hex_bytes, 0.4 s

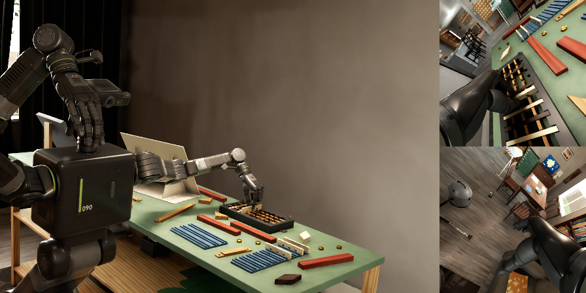R -286 209 1090, 0 100 0, 73 0 -68, 96, tips 15 -12 123, 21 106 124, 4 106 125, -13 107 122, -28 104 102. L 187 652 2077, 7 100 -4, -71 7 70, 0, tips 15 -37 124, 16 -55 126, 7 -43 71, -10 -41 62, -21 -39 56. Base. Camera 1572, 1 19 98, 100 -7 0

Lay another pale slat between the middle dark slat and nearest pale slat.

8008008008008008000008008008008008008008008008008008008008008008007F580583280381E7FDFFF800800800800800800800800800800800800800800800800800800
